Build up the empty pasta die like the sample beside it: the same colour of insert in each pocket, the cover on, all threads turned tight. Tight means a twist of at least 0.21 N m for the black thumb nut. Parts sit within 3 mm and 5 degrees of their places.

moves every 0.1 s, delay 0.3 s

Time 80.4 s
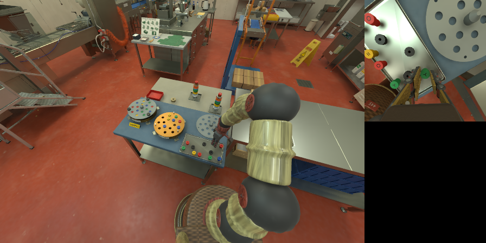C552 R567708363500600500575500566026e559553306

R455485525
R454488525
R454491525
R454494525
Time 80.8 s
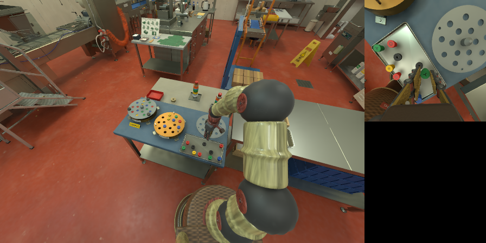C552 R551697373501600500575499566026e551548304

R453497525
R453498525
R454498525
R455499525
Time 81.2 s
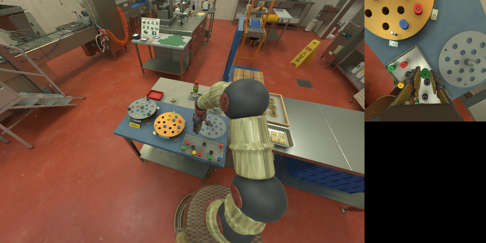C552 R531694384501600500575500566026e542551309

R454499525
R454500525
R455501525
R458501523
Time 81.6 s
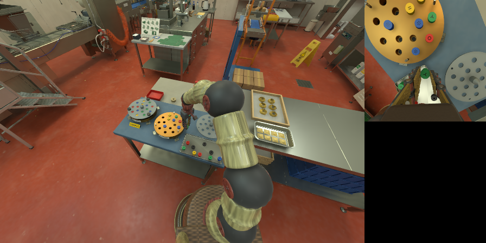C552 R511694396501600500575500566026e533557316

R468502517
R480502511
R491501505
hold
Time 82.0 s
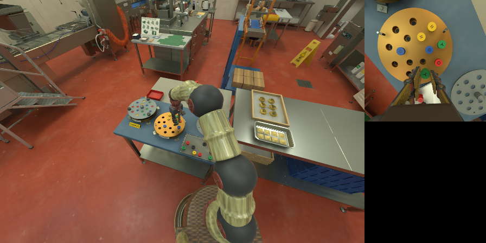C552 R492694406501600499575500566026e523566323

hold
hold
hold
hold
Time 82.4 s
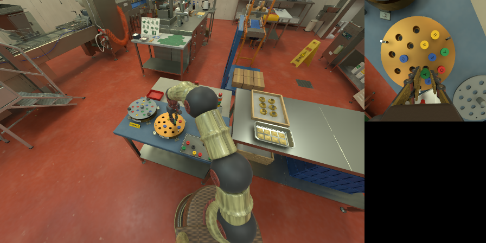C552 R488696408500600500575500566026e520569326

R502506499
R502514500
R502517499
R501514499
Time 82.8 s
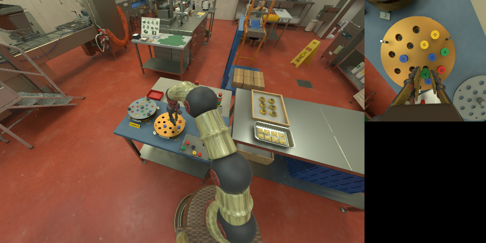C552 R488696409500600500575500566026e520569326

R501512499
R501511498500500500510
R501508499
R501502499
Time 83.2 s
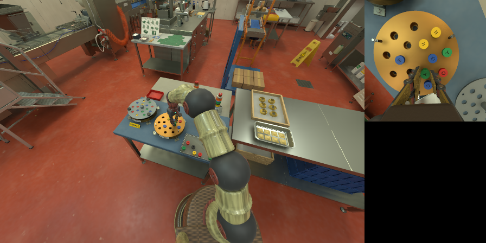C552 R488703409500600500575500566026e519573328

hold
hold
hold
hold
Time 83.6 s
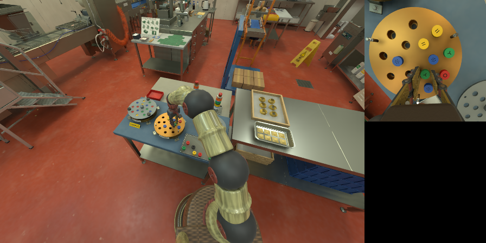C552 R488706409501600500575500566034e519575329

hold
hold
hold
R502497498
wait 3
